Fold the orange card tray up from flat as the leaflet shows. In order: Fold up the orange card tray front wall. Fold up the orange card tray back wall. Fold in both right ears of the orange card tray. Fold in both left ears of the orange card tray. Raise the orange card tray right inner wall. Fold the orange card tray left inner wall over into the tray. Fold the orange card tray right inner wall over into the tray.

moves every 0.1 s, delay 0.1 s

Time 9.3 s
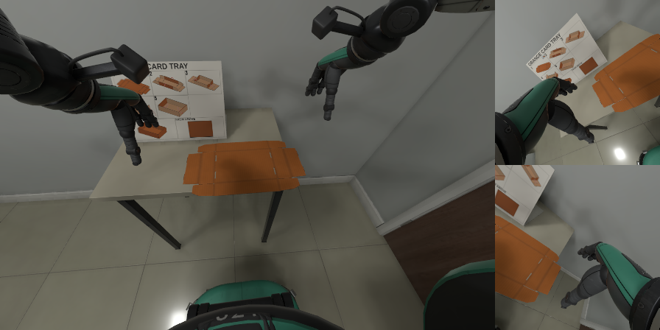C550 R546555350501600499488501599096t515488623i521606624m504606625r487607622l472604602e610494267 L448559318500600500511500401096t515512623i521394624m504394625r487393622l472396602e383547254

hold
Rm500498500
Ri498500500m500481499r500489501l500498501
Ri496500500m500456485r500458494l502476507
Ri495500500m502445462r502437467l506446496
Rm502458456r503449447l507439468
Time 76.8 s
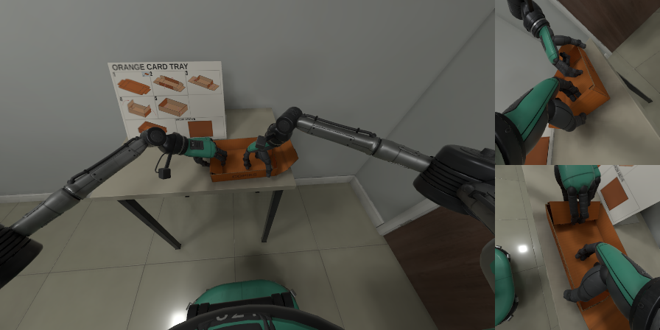C550 R512616344511596474425525561076t515502624i524592625m507595626r490540566l479539560e594557295 L471616351514595529403519484035t515472623i524421625m506423625r490460563l479461557e401573264

hold
Rt499500500m498505501
hold
Rm498504501
Rm498503502
Rm498502502
hold
Rm497501502
Rm497500502
hold
Rm498499502
hold
Rt499501500m498498502
hold
Rm498497502
Rt500502500
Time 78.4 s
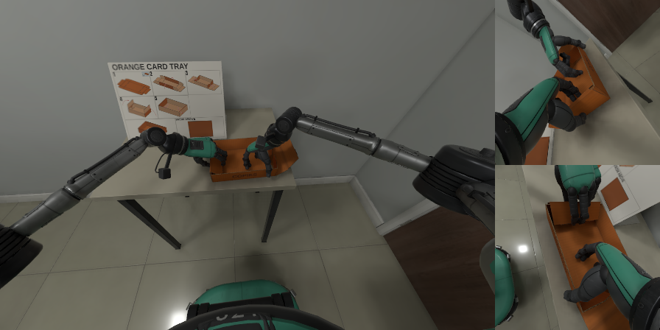C550 R511616344511596474424525561076t515502624i524592625m506594625r490540566l479539560e594557295 L472616351514595529403519484035t515472623i524421625m506423625r490460563l479461557e401573263

Rm498496502
hold
Rm498495502
Rt500501501 L495506502
Rm498495502 L494505501
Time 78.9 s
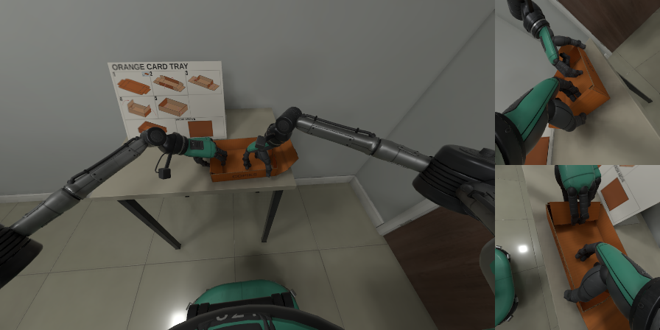C550 R511616344511596474424525561075t515503624i524592625m506594625r490540566l479539560e594557295 L472616351514595529403519484035t515472623i524421625m506423625r490460563l479461557e401573263

Rm498494502
L495506502
Rm498494502
hold
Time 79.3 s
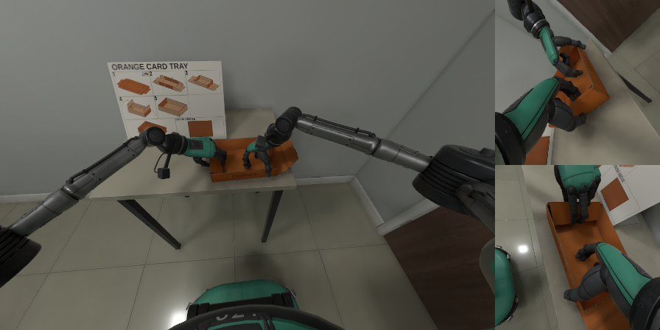C550 R511616344510596474424524561075t515502625i524592625m506593625r490540566l479539560e593557294 L471616350514595529403519484036t515472623i524420626m506422626r490460563l479461557e400573263

Rm498493502
Rt500501499
hold
Rm498492501
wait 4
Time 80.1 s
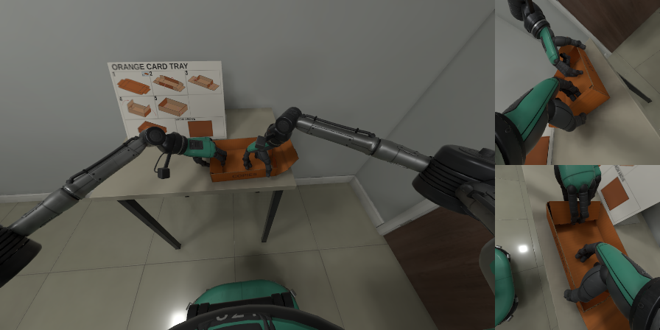C550 R511617344511596474425525561072t515503624i524592625m506590625r490540566l479539560e593557294 L471616350514595529403519484036t515472623i524420626m506422626r490460563l479461557e400573263

Rm498495502
Rt500499500
hold
Rm499496502
hold
hold
Rm499497502
Rm499497503
hold
Rm499498503
hold
hold
Rm498499502
hold
hold
hold
Rm498500501
hold
hold
Rm499500502
hold
Rm499501502
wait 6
Rm498501502
Rm498502503
hold
hold
hold
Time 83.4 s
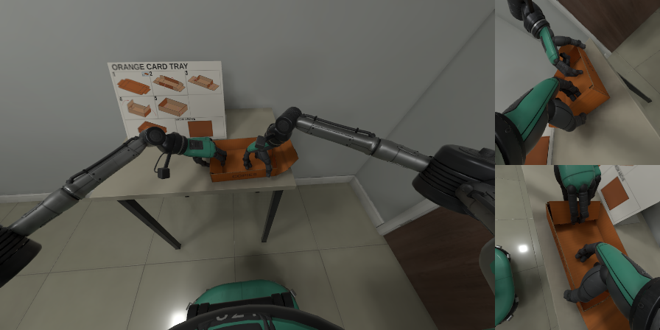C550 R512616344511596474425525561074t515502624i524592625m506591625r490540566l479539560e593557294 L471616350514595529403519484036t515472623i524420626m506422626r490460563l479461557e400573263

hold
hold
hold
Rm499503502
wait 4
Rm498503502 L499502501500500501500
L502499501499500499500t500503500i499506499m500504499
L502499502495501495500t500509501i500502500m500500499r500500502l500500502
Rm498504502 L501499503491503490500t500513501i500498500m500496500
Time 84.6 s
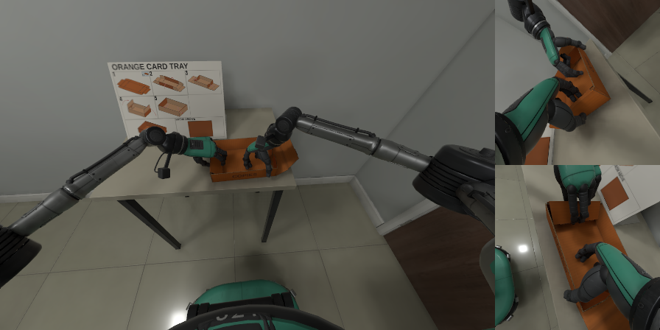C550 R512616344511596474425525561074t515502624i524592625m506590625r490540566l479539560e594557294 L472615350515595529403520484034t515473623i524422626m506424625r490460563l479461557e401573263

L501499504489504488500t500511501
Rt500501501m499505502 L502499504488504488500r500500501l500500501
L503499505488504487500
Rm499506501 L503500504489503488500
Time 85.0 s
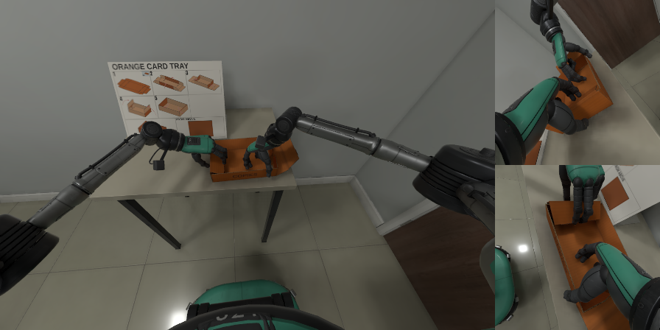C550 R512616344511596474425525561074t515502624i524592625m506590625r490540566l479539560e594557294 L473614350531594513407533485050t515485625i524420626m506421625r490460565l479461559e406574267

L502500503493502493500
hold
hold
Rm499506502 L500501501
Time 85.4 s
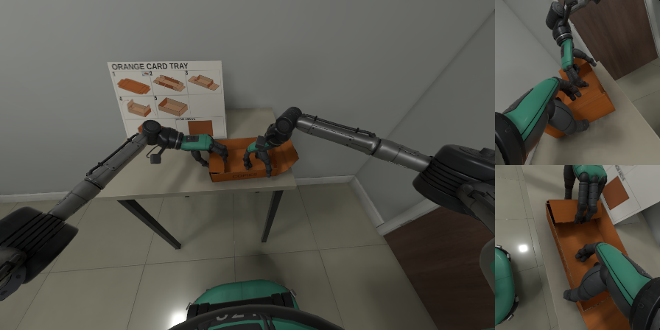C550 R512617344511596474425525561074t515502625i524592625m506591625r490540566l479539560e594557294 L474614351543590502411542484051t515486625i524420626m506420625r490460566l478461559e410575270

R504511498496500497500
R504511499493499497500 L502504501
R504511500490498497500t499501499 L503507501500499500500
Rm499506503 L503509502500499503500m501501501
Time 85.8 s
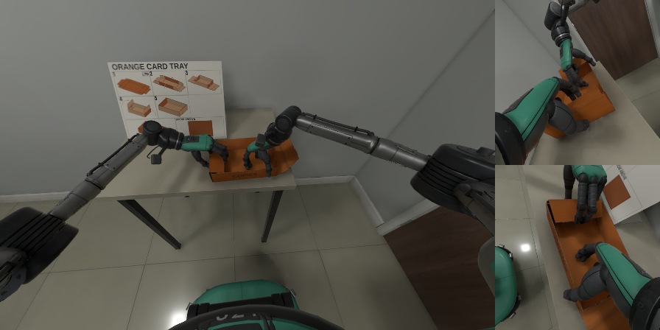C550 R512616344512595471424528559074t515502625i524592625m506591624r490540566l479539560e593557295 L474615351542591502411542484052t515487625i524420626m506420625r490460565l478461559e410575270

R504512499 L502511502499500506500r500500501
L502513501498500508500m501500500e501494505
L502514501497500508500t499498500m500500499r499500503e501494505
L501513501497500505500r499500504
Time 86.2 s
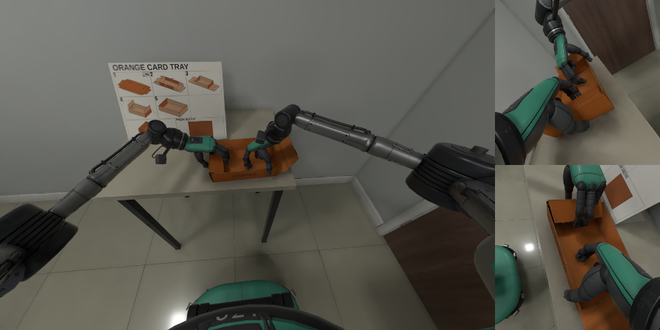C549 R512616345512594469424529558073t515503624i524592625m507591625r490540566l479539560e591557296 L475617352534594503407534484052t515487625i524420626m507421626r490459562l478461559e410574271

Rm498507502 Lt499497500
R503513498 Lr500500505
Rt500499500
Rm498508502 Lr500501505
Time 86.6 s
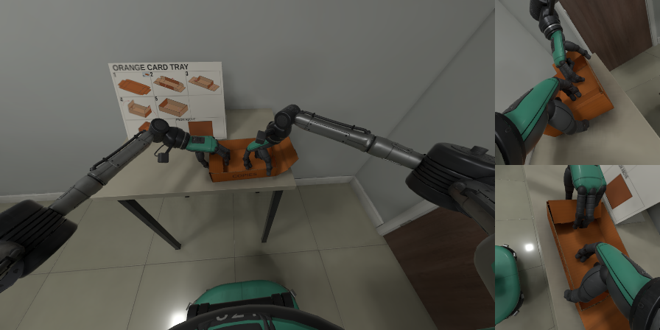C549 R512616345512594469424529558073t515503624i524592625m506590625r490540566l479539560e591557296 L475617352531595502406531484051t515487625i524420626m507421625r490458563l478461560e410573273

Lr500501505
Lr500502505
R504513498 Lt499497499r500502505
Rm499509502 Lr500502505
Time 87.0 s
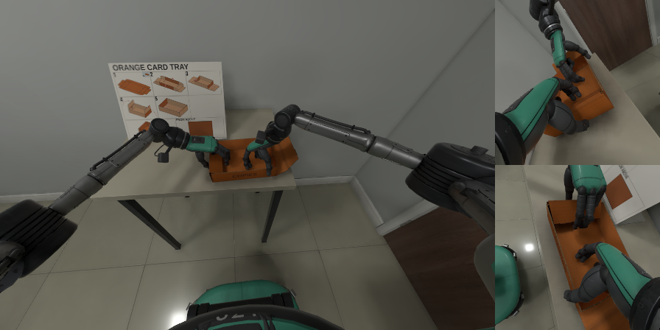C549 R512616345512594469424529558074t515502624i524592625m506590625r490540566l479539560e591557296 L475617352531595502406530484051t515487625i524420626m507421625r490459566l478461560e410573273

hold
Lr500502504
Lt499497500r500502502
hold
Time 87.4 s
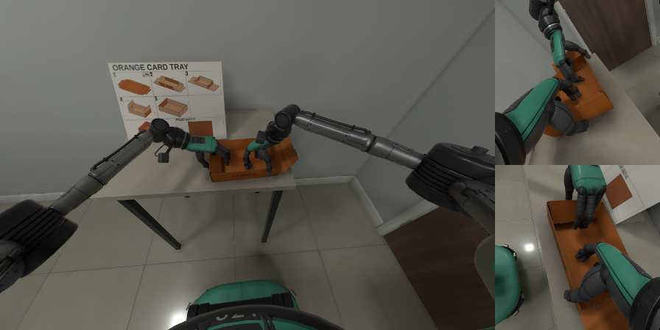C549 R512616345512594469424529558074t515502624i524592625m506591625r490540566l479539560e591557296 L475617352531595502406530484051t515487624i524420626m507421625r490460568l478461560e410573273

Lr501502501
Rm498509502 L499508500496502498500t499496501
L498507499494505496500r501501500
L498506499493506494500
Rm498510502 L498505498492507494500t500496500r500501500
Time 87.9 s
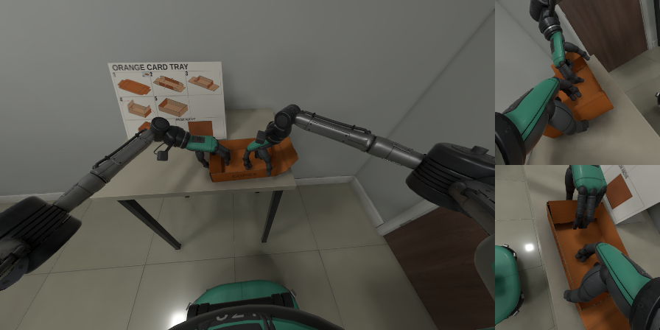C549 R512616345512594469424529558074t515502624i524592625m506591625r490540566l479539560e591557296 L475617351532595498406532487051t514487624i524420626m507421625r490461568l478461560e412572274

Rt500500501 L497505498492509495500t501496500r500501500
L497504499492511495500t502497500i500501500r500501499
L496504499494512496500r500500499
Rt500501500 L496504499496511498500t502488498i500506499m499505499r500500498l501500499
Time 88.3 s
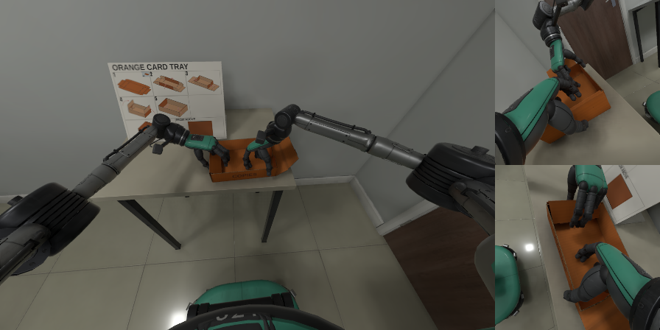C549 R512616345512594469424529558075t515501625i524592625m506591625r490540566l479539560e591557296 L475616350537591484407537496051t513487625i524420626m507421625r490460567l478461560e420570281

Rm498511502 L496504500498507499500t503475495i499512498m499512498r500500497l501500497
Rt500502500 Lt503466491i499516497m499516496r500500497
Lt500500501i500498500m500498501r500501500l500500499
Lt500501500m500493502l500500502
